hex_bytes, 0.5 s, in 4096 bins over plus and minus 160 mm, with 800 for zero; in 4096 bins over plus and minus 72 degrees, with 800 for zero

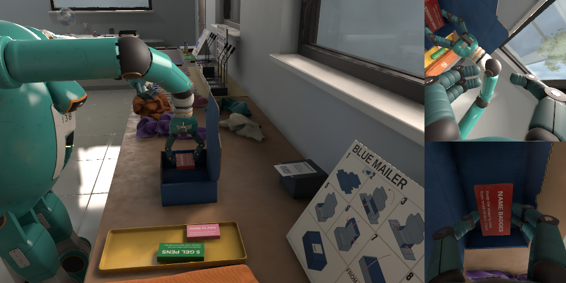R -92 486 1045, 0 100 -1, -99 0 -13, 52, tips 0 -35 145, 12 34 146, -12 34 147. L -177 270 1179, 77 7 -63, 44 -77 46, 46, tips 0 32 130, 12 -31 131, -12 -31 131. Base. Camera 576, 0 38 93, 100 0 0

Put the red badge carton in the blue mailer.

680804AD8800800800B3D800800800800800800800800800800800800800800800A2E800800800800800800800800800800800800
